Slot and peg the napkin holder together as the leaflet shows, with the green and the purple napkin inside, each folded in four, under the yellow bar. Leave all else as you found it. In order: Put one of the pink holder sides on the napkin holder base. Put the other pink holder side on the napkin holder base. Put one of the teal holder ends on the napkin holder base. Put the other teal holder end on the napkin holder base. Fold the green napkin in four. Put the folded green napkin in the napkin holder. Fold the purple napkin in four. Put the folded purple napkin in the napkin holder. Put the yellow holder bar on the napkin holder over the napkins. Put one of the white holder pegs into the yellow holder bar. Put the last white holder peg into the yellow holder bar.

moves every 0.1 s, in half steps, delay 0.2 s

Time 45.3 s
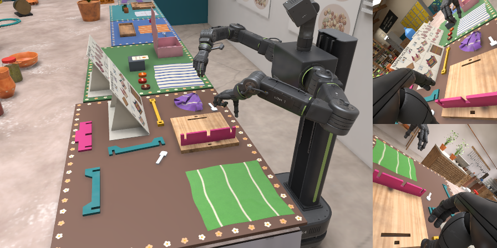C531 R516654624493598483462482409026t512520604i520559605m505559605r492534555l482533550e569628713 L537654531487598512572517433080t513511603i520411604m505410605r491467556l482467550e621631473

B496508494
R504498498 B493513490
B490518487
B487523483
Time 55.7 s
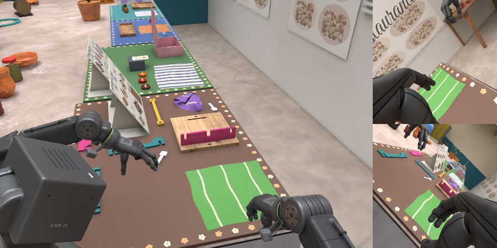C531 R541654386493598516464482592026t512520604i520559605m505559605r492534555l482533550e565628286 L461654439517598500402517498080t513511603i520411604m505410605r491467556l482467550e360631422

hold
hold
L484508508501492497500t500497501i500503501m500503500
L466520522502482495500t500491501i500509501m500509500
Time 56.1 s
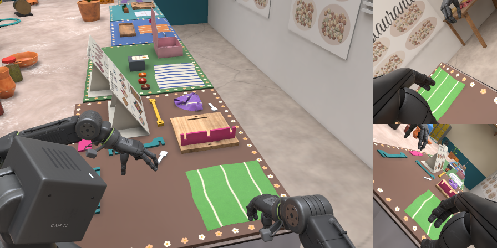C531 R541654386493598516464482592026t512520604i520559605m505559605r492534555l482533550e565628286 L461654439517598500402517498080t513511603i520411604m505410605r491467556l482467550e360631422

L443534538505472493500t500488501i500511501m500512500
L431540549506466490500t500488500i500512500m500512500
L425546555506462490500t499489500i500511500m500512500
L423548556506460490500t499487500i500511500m500512500
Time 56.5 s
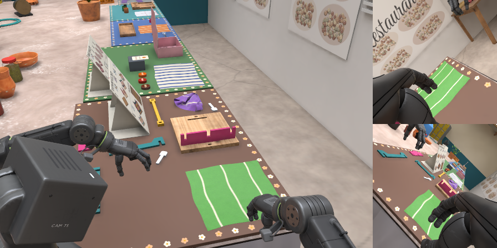C531 R541654386493598516464482592026t512520604i520559605m505559605r492534555l482533550e565628286 L455658443520598504403521487067t513501605i520421606m505420605r491467556l482467550e355632419

L421548557508458489500t500485500i500511500m500512500
L421548557508458489500t500487500i500511500m500512500
L421548557508458489500t500498500i500501500m500501500
L422550554506460490500t501490498i500506499m500506498r500499498l501500499
